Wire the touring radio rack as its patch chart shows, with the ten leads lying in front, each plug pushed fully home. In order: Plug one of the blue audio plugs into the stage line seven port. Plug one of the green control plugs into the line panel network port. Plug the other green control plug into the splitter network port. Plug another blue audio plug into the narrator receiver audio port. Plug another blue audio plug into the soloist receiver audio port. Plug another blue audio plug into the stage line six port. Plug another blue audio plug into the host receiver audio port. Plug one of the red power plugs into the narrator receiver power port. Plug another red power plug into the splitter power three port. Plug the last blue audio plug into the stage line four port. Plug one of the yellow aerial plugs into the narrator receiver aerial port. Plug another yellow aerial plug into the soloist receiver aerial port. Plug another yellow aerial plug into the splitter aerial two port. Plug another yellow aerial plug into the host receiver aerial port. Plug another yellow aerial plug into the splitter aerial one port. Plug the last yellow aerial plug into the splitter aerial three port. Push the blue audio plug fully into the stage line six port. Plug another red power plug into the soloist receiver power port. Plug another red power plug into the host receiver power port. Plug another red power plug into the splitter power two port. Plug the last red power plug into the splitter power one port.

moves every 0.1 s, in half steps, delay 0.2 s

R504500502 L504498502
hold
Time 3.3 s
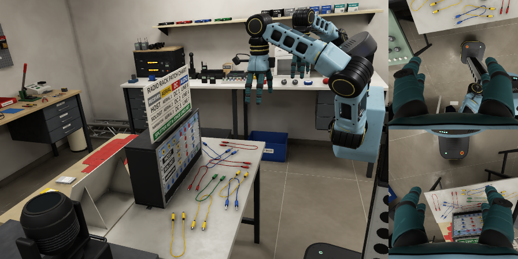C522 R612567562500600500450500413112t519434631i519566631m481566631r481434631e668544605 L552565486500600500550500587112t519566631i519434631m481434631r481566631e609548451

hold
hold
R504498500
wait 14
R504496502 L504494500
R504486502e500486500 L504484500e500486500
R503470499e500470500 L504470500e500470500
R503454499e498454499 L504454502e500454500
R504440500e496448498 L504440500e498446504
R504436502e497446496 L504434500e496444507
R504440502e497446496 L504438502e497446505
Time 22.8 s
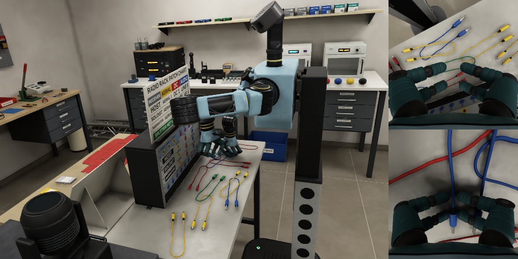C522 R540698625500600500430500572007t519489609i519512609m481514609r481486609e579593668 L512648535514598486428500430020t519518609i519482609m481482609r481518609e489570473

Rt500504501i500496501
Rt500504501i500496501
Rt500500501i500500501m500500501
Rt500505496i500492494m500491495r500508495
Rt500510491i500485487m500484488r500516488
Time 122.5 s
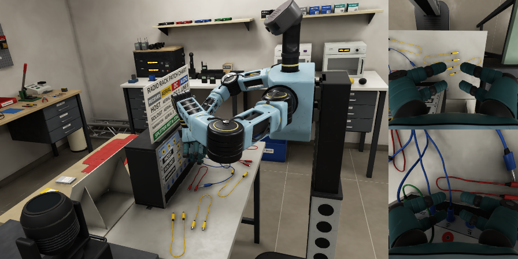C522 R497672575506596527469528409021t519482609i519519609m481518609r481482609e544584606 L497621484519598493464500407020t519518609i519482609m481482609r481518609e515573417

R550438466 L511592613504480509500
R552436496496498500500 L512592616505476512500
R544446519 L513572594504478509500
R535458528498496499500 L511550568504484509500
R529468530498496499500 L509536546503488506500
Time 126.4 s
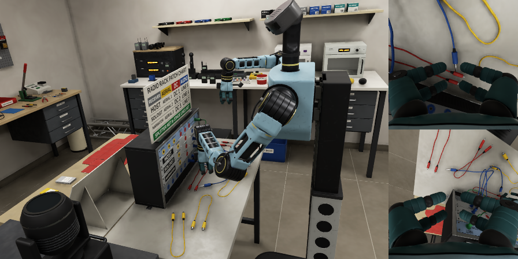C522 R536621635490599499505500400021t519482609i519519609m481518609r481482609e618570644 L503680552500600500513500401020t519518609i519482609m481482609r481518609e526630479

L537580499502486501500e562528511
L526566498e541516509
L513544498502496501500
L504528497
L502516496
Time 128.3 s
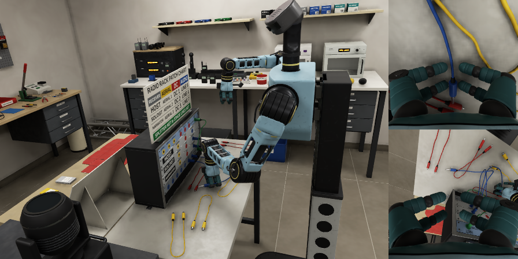C522 R536620634490599499505500400021t519482609i519519609m481518609r481482609e618570644 L509698552500600500522500402013t519514609i519485609m481485609r481515609e538635481

Lt500495500i500505500m500499500r500501500
Lt500495500i500505500
Lt500496501i500504501
Lt500496501i500504501
Lt500498498i500504497m500504498r500496498
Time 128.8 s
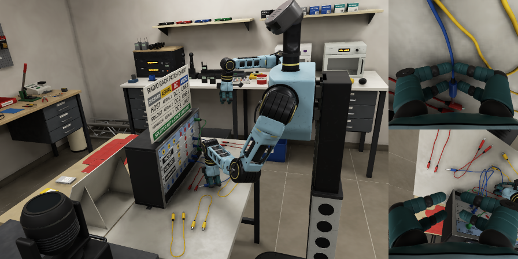C522 R536620634490599499505500400021t519482609i519519609m481518609r481482609e618570644 L509698552500600500522500402000t519507609i519491609m481485609r481515608e538635481

Lt500492493i500512490m500513491r500487491
Lt500488489i500518483m500519485r500481485
L501498498t500487489i500519482m500519484r500481484
L500486496t500489490i500517484
L501466498502502501500
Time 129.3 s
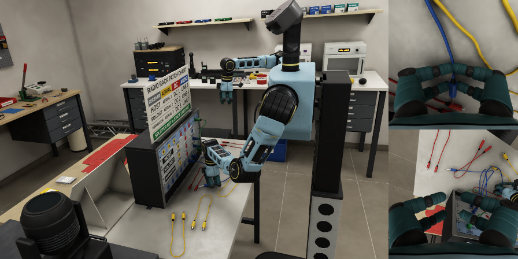C522 R536621635490599499505500400021t519482609i519519609m481518609r481482609e618570644 L509698552500600500522500402000t519505607i519494607m481488607r481512607e538635481

L503446499504506502500
L506418506510520503500
L508392514520536504500
L508368523532550504500
L508356532542554502500
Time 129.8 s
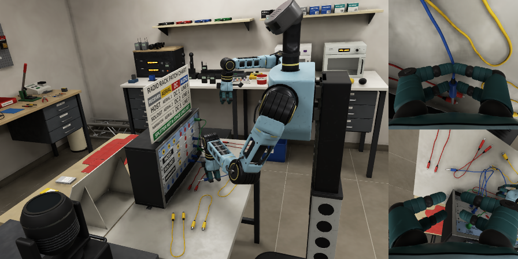C522 R536620634490599499505500400021t519482609i519519609m481518609r481482609e618570644 L510685554499600506512506401000t519505607i519494607m481488607r481512607e536635478

L506354540548550499500
L501354548553544495500
L497358560558536490500
L493364571560530487500
L492380587558522486500
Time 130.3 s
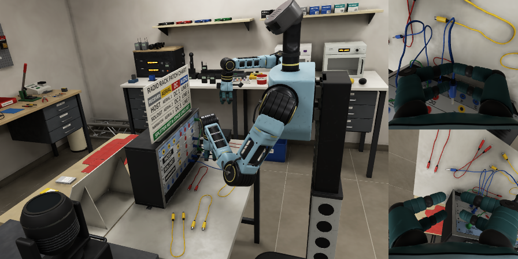C522 R536620634490599499505500400021t519482609i519519609m481518609r481482609e618570644 L511655563507592539479540411000t519505607i519494607m481488607r481512607e531633475

L490404602552516485500
L492430612543510487500
L491454618535506490500
L494480608529502493500e507478570
L497500589521500495500
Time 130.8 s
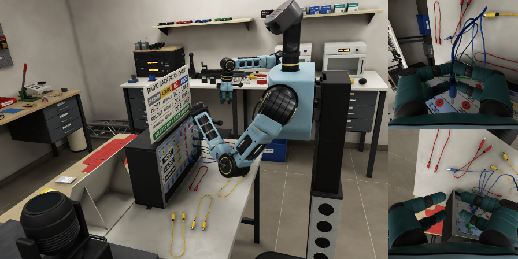C522 R536620634490599499505500400021t519482609i519519609m481518609r481482609e618570644 L509635586521572566475569432000t519505607i519494607m481488607r481512607e528629487

L501524564514500499500
L506544544
L506554526504498500500
L508550515
L505538507
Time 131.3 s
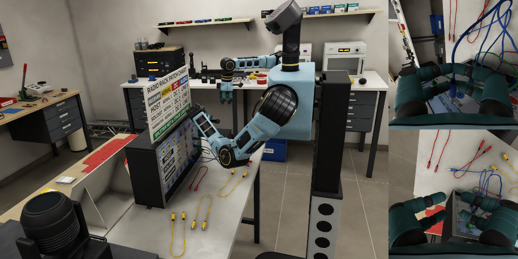C522 R536620634490599499505500400021t519482609i519519609m481518609r481482609e618570644 L509641600524565572476576439000t519505607i519494607m481488607r481512607e531627495

L504526505
L502516501
L503508499
hold
hold
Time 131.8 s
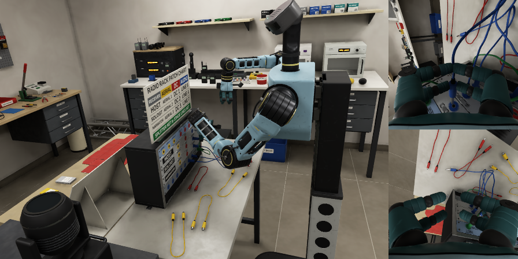C522 R536620634490599499505500400021t519482609i519519609m481518609r481482609e618570644 L510646602523565573477576440000t519505607i519494607m481488607r481512607e532628496

hold
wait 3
L497498496501498498500
L495496497500496496500
L489496499
L486498504500498496500
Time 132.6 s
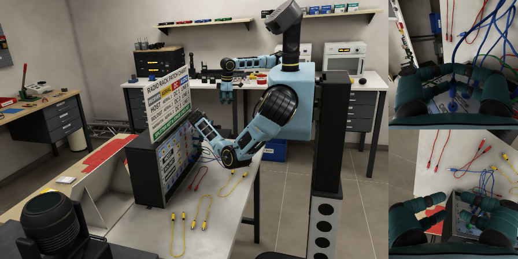C522 R536620634490599499505500400021t519482609i519519609m481518609r481482609e618570644 L509647602523564573478577440000t519505607i519494607m481488607r481512607e532628496

L485500506
L487502507
L488500505e480486503
L489498503e477486501
L486498501
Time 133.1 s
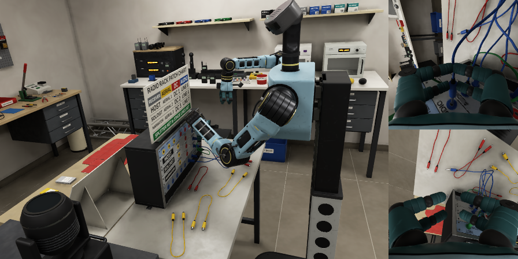C522 R536620634490599499505500400021t519482609i519519609m481518609r481482609e618570644 L506647604524564573480577439000t519505607i519494607m481488607r481512607e530626497

L483498502
L479498505
L476498507
L470498509
L470500509
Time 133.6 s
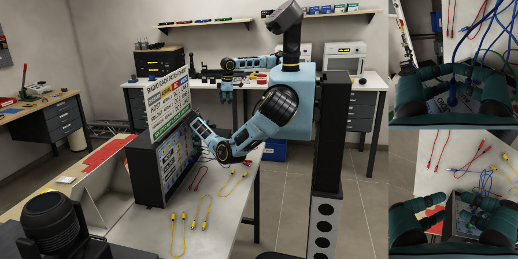C522 R537620634489599499505500400021t519482609i519519609m481518609r481482609e618570644 L503646605523564573480577439000t519505607i519494607m481488607r481512607e527623498

L470500509
L472500510
L477500508
hold
hold
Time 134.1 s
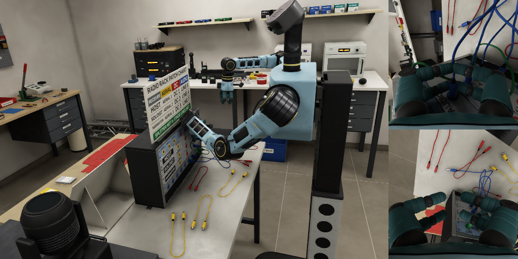C522 R537620634490599499505500400021t519482609i519519609m481518609r481482609e618570644 L499646606523564573480577439000t519505607i519494607m481488607r481512607e525620500

hold
hold
L496500500
L502500496
L504500497
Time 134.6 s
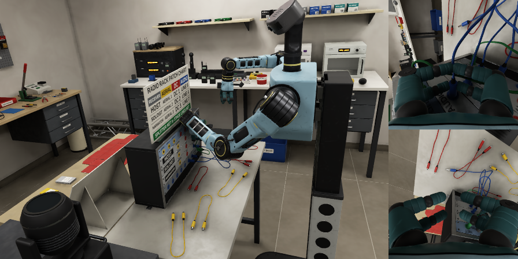C522 R537620634489599499505500400021t519482609i519519609m481518609r481482609e618570644 L500646606523564574480577439000t519505607i519494607m481488607r481512607e525620500

L505500496
hold
hold
hold
Ri500499500 Lt500490491i500516485m500518485r500483486
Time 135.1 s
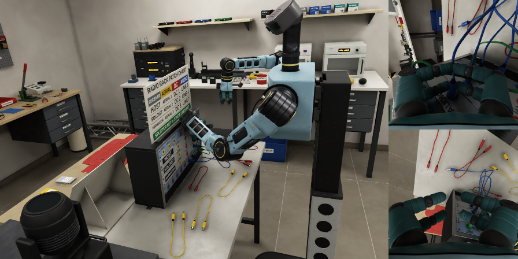C522 R536621634490599499505500400021t519482609i519519609m481518609r481482609e618570644 L500646606523564573480577439000t519505607i519494607m481488607r481512607e526621499

Rt500502499i500497498m500497498r500503498 Lt500495495i500510491m500513490r500487491
Rt500501500i500499500m500499500r500501500 Lt500505500i500498499m500503498r500498498
Rt500502499i500497498m500497498r500503498 Lt500512502i500488502m500495501r500506502
Rt500500501i500500501m500500501r500500501 Lt500513503i500486503m500494502r500507502
Lt500512502i500488502m500494501r500507502
Lt500505501i500495501m500496501r500504501
Lt500501500i500499500m500499500r500501500
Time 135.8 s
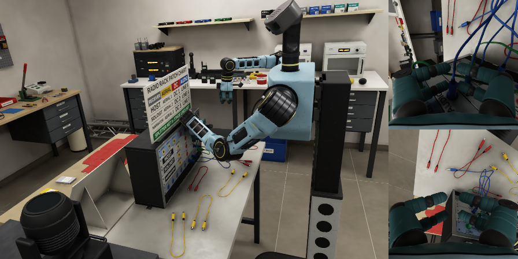C522 R536620634490599499505500400017t519483609i519516608m481516608r481484608e618570644 L500647606524564573480577439017t519517609i519484609m481483609r481517609e526621499

L502496496t500498500
L501492489
L503486481499500502500
L508478468491500504500
R501500494 L514472453481500506500
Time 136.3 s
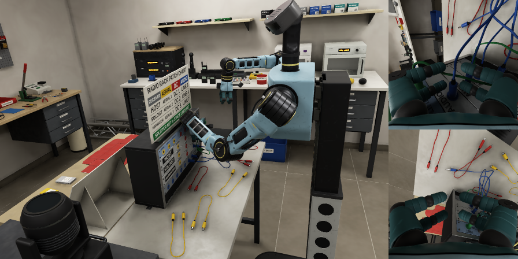C522 R536620634490599499505500400018t519483609i519517609m481517609r481483609e618570644 L500646605523564573480577439021t519519609i519481609m481481609r481519609e526622498

R495506479 L516468429467500510500
R489516458500498500500 L513468405456500515500
R478530424500490500500 L501472377454506518500
R469544394501480498500e435482506 L487476356457514520500
R462554370501466498500e411478504 L470484345468524521500
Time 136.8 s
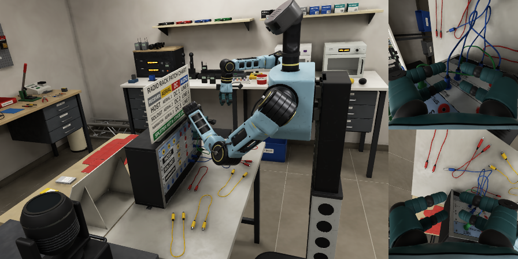C522 R535623629490599499506500400018t519483609i519517609m481517609r481483609e615569645 L502640589517581557474559424021t519518609i519481609m481481609r481519609e521623491

R457560358502456496500e389476499 L457490345476530523500
R454564354500448496500 L448496344481536526500
R451566355500440496500 L444496347483540527500e463478389
R448568358499436497500 L443496349486544531500e467468380
R445570358501432498500 L443496350487546532500
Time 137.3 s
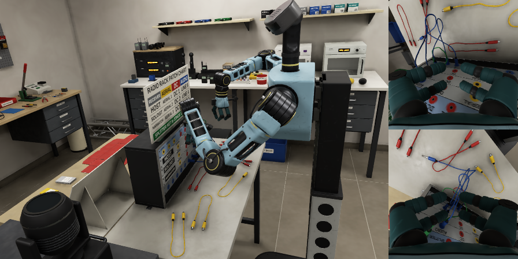C522 R525636600494600498537501407018t519483609i519517609m481517609r481483609e590565643 L493638556510591539449539423021t519518609i519481609m481481609r481519609e514622471

R439574362501432498500 L441496349491544534500
R435576364502432496500 L437496347493544533500
R428580370501434498500e369544397 L436496349495542534500
R424582377503438499500 L434496350498540533500
R418586383502442501500 L434494353501536532500
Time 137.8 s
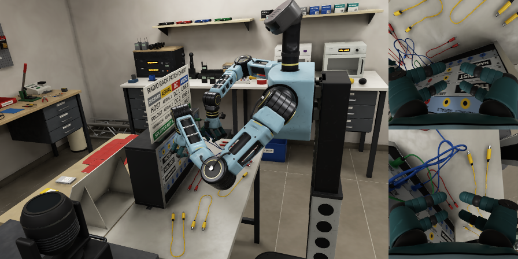C522 R511652572499600498577499436018t519483609i519517609m481517609r481483609e559571627 L480638524498595532420518443021t519518609i519481609m481481609r481519609e513615443

R416586391504448502500 L434494357503532529500
R419584401501458503500 L440494367504526523500
R427578417501468503500 L447494384502520517500
R442562439500480504500 L460494410
R458544459 L473494437
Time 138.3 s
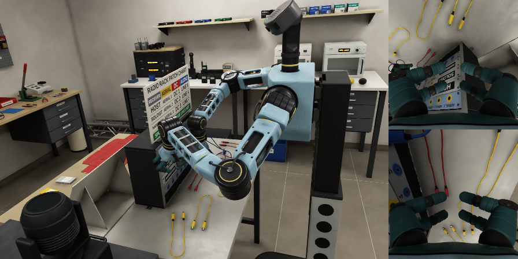C522 R494671549502600500594498467018t519483609i519517609m481517609r481483609e542585600 L466637495488592536407503463021t519518609i519481609m481481609r481519609e523603419

R474528477 L484496462
R484516487 L492496477499500502500
L498498487
R496502498
hold
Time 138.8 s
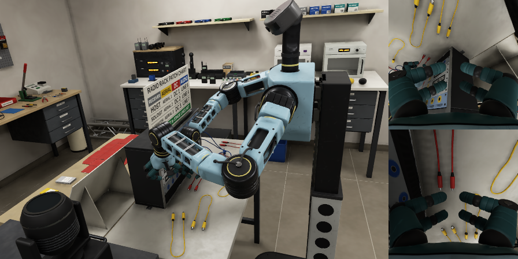C522 R488678543500600500596500471018t519483609i519517609m481517609r481483609e540591589 L461637485487592536406500465021t519518609i519481609m481481609r481519609e525598415

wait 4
R504498502 L504498502
R504498505 L505498503
hold
L505498503
hold
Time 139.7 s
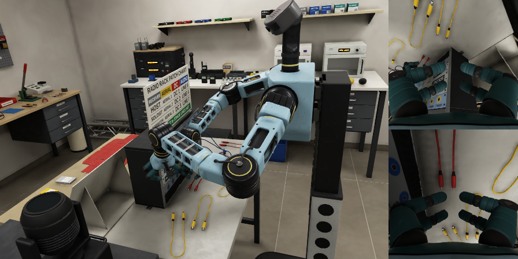C522 R487678543500600500596500471018t519483609i519517609m481517609r481483609e540591590 L461637485487592536406500465021t519518609i519481609m481481609r481519609e525598415

hold
R507518513503500499500e501504494
R510540524e503514495 Le500510504
R516566538504500497500
R516582545505500498500
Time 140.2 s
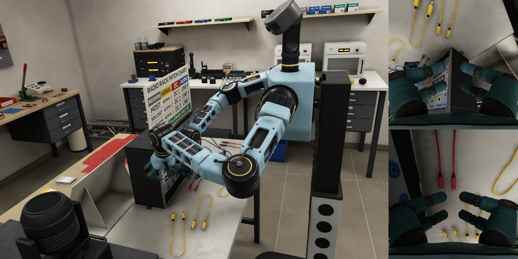C522 R488680545500600501596500471018t519483609i519517609m481517609r481483609e540592589 L461637485486592536406500465021t519518609i519481609m481481609r481519609e525598415

R515580540
R511566526
R508544511
R505526503
R504514502
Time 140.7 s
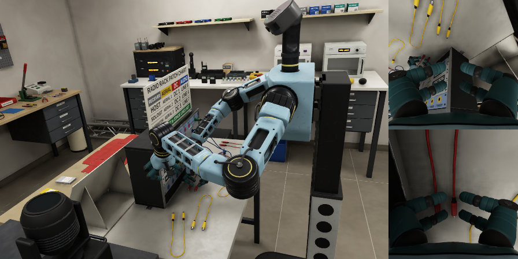C522 R490696551501600503596500471018t519483609i519517609m481517609r481483609e543600587 L461637485487592536406500465021t519518609i519481609m481481609r481519609e525599415

R502510501
R502508501
R502508501
R501508503r500498502
hold
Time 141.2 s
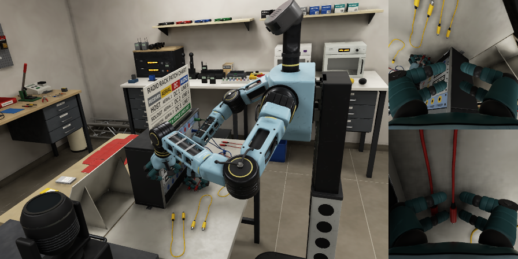C522 R490698551501600503596500471018t519483609i519517609m481517609r481485607e544602586 L462636485486592536406500465021t519518609i519481609m481481609r481519609e525599415

Rr500497503
Rr500496504
hold
Rm500501502r500495504
Rt500505500i500495500m500496501r500503503
Rr500503502
Rt500505500i500495500m500496501r500503502
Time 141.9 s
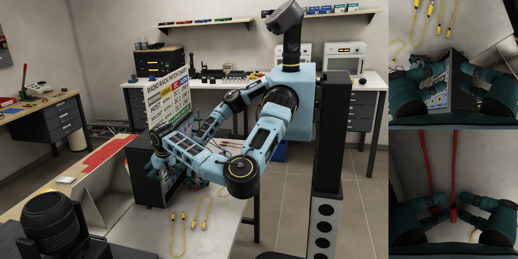C522 R490698551500600503596501472016t519484609i519516609m481516608r481485607e544602586 L462636485486592536406500465021t519518609i519481609m481481609r481519609e525600415

Rt500505500i500495500r500503502
R505506503t500505500i500495500m500501501r500498502
Rt500505500i500495500r500497502
Rt500505500i500495500
Rt500505500i500495500
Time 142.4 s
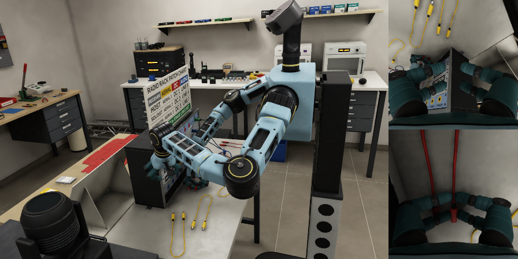C522 R490698551500600503596501471000t519492610i519509609m481513608r481488607e544602586 L462637485486592536406500465021t519518609i519481609m481481609r481519609e525599415

Rt500506499i500495499
Rt500502498i500496498m500497499r500501501
Rt500504496i500493495m500494497r500505498
Rt500506495i500490493m500491495r500508497
R505500503
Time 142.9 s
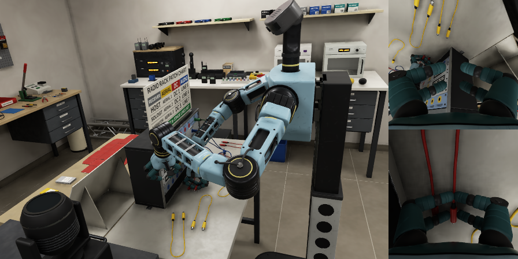C522 R490698551500600503596501471000t519494610i519508610m481512608r481488607e544602586 L462637485486592536406500465021t519518609i519481609m481481609r481519609e525599415

R505488503r500506498
R504466500r500505498
R503440495501502498500
R503414479498506499500r500506496e484446521
R502390455498512499500
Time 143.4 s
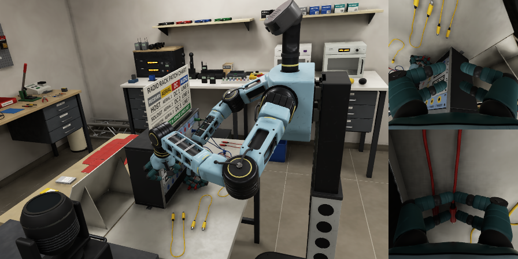C522 R490693551501600503596500471000t519494610i519507609m481510608r481489608e543599589 L461637485487592536406500465021t519518609i519481609m481481609r481519609e525599415

R500372434497520501500
R502362421496526500500
R504354425496534500500e483428489
R509348437497540501500e488422493
R514342453498548499500e492416498
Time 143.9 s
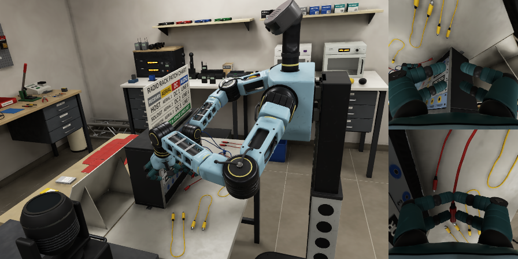C522 R490667538500600501590500457000t519494610i519507609m481510608r481489608e539585590 L461637485487592536406500465021t519518609i519481609m481481609r481519609e525599415

R519338469498556499500
R523336483498560499500 L504498502
R525336496498564499500
R524344502499562497500e513420514
R522360505499558497500
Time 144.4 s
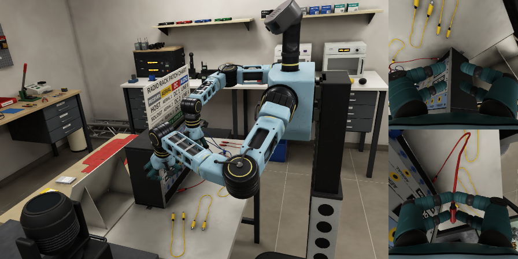C522 R493633531499600500566501425000t519494610i519507609m481510608r481489608e539567593 L461637485487592536406500465021t519518609i519481609m481481609r481519609e525599415

R518386505501550498500
R513412505501540498500
R511434506501530498500
R508444507499526497500
R507448508500524500500
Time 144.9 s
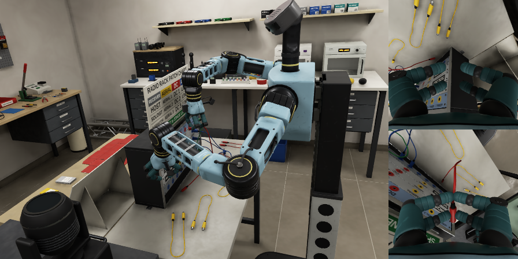C522 R496610532500600500537500407000t519494610i519507609m481510608r481489608e541555595 L462637485487592536406500465021t519518609i519481609m481481609r481519609e525599415

R507450508500524500500
R508452507500524500500
R508450507500524500500
R508450507500524500500e507474495
R508450507501524498500e510472494
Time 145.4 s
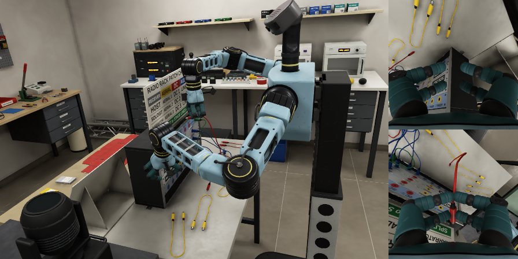C522 R497599533500600500519500402000t519494610i519507609m481510608r481489608e543551595 L461637485487592536406500465021t519518609i519481609m481481609r481519609e525599415

R506452506500522500500
R506454506500522500500
R506462506500518500500
R504470505500514500500
R504482505500508500500
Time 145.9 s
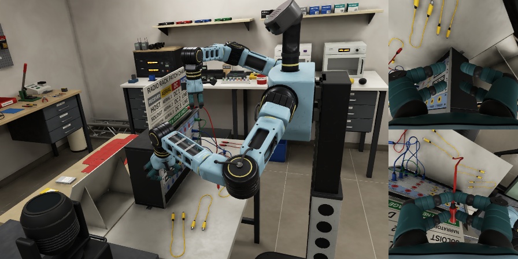C522 R497589535500600500503500400000t519494610i519507609m481510608r481489608e545545594 L461637485487592536406500465021t519518609i519481609m481481609r481519609e525599415

R504490502500504500500
R504494502
R504496502500502500500
hold
hold
